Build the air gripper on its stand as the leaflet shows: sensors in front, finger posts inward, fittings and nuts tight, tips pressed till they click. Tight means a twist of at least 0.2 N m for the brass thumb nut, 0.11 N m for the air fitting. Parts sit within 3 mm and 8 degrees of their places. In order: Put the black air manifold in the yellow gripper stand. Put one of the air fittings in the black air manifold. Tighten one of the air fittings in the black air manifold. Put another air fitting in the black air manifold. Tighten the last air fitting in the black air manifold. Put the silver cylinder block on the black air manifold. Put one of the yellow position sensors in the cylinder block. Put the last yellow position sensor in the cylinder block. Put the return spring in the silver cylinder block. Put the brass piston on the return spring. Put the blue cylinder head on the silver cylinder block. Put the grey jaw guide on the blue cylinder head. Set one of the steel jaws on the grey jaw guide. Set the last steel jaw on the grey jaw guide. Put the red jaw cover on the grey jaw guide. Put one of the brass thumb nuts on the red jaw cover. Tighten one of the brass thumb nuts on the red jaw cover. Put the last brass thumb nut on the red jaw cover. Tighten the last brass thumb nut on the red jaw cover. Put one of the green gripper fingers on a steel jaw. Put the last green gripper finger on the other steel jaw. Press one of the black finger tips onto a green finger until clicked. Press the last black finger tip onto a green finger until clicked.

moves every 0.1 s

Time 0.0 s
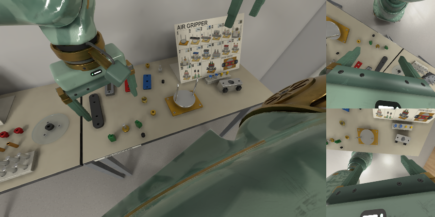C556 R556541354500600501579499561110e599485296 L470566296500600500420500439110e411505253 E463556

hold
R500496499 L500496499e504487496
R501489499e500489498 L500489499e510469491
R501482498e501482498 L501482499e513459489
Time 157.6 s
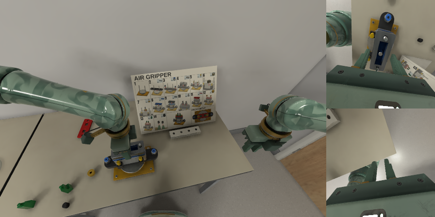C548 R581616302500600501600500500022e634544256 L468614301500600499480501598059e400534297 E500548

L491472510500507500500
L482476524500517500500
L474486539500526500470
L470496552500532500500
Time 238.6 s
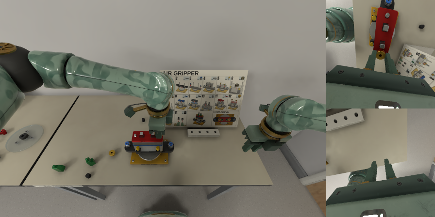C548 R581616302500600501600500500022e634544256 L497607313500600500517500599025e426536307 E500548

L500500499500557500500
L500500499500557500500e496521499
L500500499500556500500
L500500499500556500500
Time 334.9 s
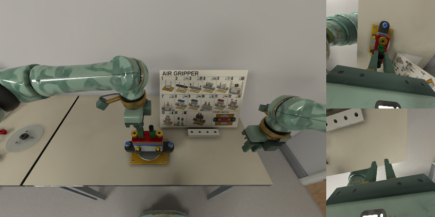C548 R581616302500600501600500500022e634544257 L480598313500600500500500600016e409546302 E500548

L500507500
L500508500
L500508500
L500506500
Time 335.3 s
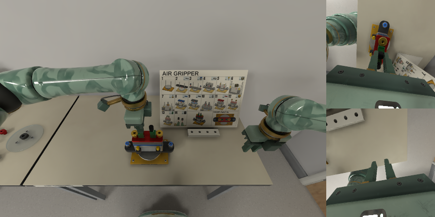C548 R581616302500600501600500500022e634544257 L480600314500600500500500600016e409547302 E500548

hold
L499506499500500500500
hold
L499505500
L500503500
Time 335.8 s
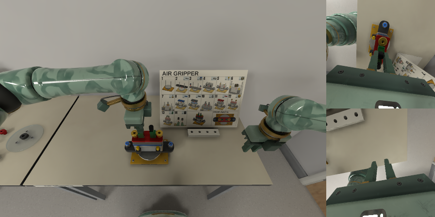C548 R581617302500600501600500500022e634544257 L480600313500600500500500600016e409547302 E500548

L500500500
hold
hold
hold
L500500499500500500515
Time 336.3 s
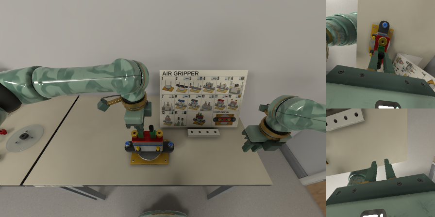C548 R581616302500600501600500500022e634544257 L480599313500600500500500600016e409547302 E500548

L500500499500500500511
hold
hold
L500496500
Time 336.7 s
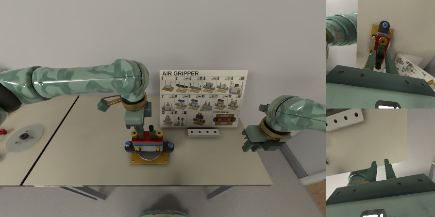C548 R581616302500600501600500500022e634544256 L480600313500600500500500600027e409547302 E500548

L500489499
L498483499
L493481499
L482489500
